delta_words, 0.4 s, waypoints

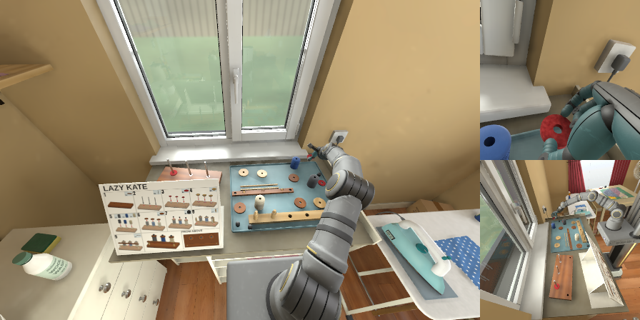R 396 614 663, -33 90 29, 66 -1 76, 21, tips 14 16 91, 14 62 91, 5 37 57. Base. Camera 717, 0 69 72, 100 0 0

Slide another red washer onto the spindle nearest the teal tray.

R left 106 up 33 near 15 ccw 10 close 3t499502499i501495499m500500501 B500500500
